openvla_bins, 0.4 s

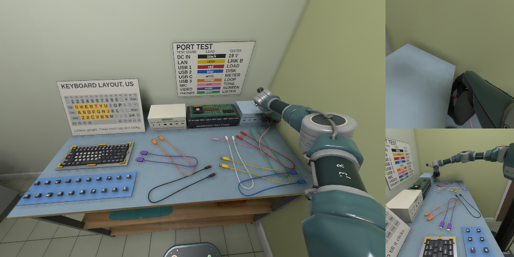R 449 -39 783, 2 57 82, 100 3 -4, 0, tips 15 37 106, 19 54 108, 6 45 63, -11 43 55, -22 42 50. Base. Head -4 45. Camera 568, 0 -71 -71

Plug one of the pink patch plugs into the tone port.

130 130 127 127 124 124 2 128 128 128 128 128 128 128 128 128 128 128 128 128 128 128 128 128 128 128 128
